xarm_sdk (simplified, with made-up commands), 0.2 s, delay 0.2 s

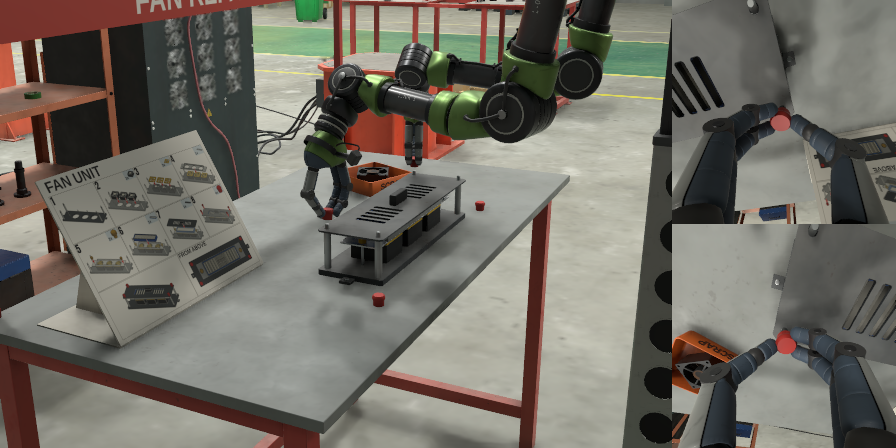R 511 -214 136, 0 0 -100, -34 94 0, 13, tips 0 -15 143, 12 15 146, -12 15 146. L 510 218 134, 0 0 -100, 34 94 0, 13, tips 0 14 144, 12 -15 146, -12 -16 146. Base. Camera -261 1616 647, 45 -83 -32, -88 -47 -1
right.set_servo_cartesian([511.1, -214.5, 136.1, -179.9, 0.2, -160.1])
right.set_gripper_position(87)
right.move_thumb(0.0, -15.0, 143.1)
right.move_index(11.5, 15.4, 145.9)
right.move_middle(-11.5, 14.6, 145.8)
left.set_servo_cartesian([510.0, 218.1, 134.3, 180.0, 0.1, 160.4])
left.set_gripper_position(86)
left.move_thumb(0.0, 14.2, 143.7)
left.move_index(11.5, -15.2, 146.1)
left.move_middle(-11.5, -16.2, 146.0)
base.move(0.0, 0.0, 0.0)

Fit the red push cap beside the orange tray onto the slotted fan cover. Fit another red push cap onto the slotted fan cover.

right.set_servo_cartesian([512.0, -214.9, 122.6, -179.9, 0.2, -160.1])
right.set_gripper_position(0)
right.move_thumb(0.0, 4.0, 135.2)
right.move_index(11.5, -4.6, 136.9)
right.move_middle(-11.5, -4.1, 137.9)
left.set_servo_cartesian([510.8, 217.6, 121.8, 180.0, 0.0, 159.9])
left.set_gripper_position(0)
left.move_thumb(0.0, -6.9, 133.6)
left.move_index(11.5, 4.5, 137.3)
left.move_middle(-11.5, 4.7, 137.0)
base.move(0.2, 0.0, 0.0)
